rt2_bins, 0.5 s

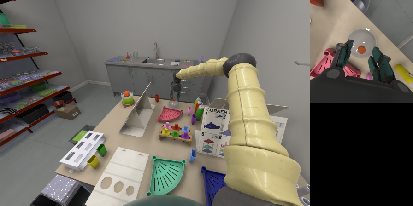R 872 -546 99, 1 0 -100, -23 -97 0, 55. Base. Camera 132 -34 655, 76 -30 -58, -37 -93 0

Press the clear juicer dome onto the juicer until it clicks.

0 128 128 113 128 128 128 131 128 128 128
